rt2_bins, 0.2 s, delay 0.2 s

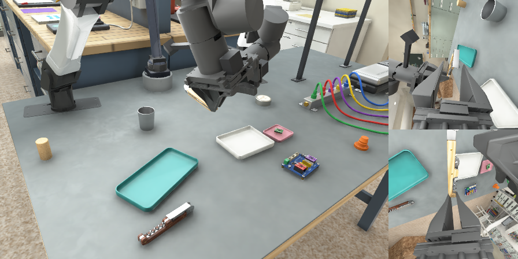R 423 -21 136, 10 41 -91, -36 87 35, 13. L 329 4 146, 33 -88 -33, -11 31 -94, 42. Camera 849 -274 383, -76 38 -53, 42 91 5

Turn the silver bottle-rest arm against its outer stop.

0 128 128 128 128 128 128 245 123 128 127 125 133 111 113
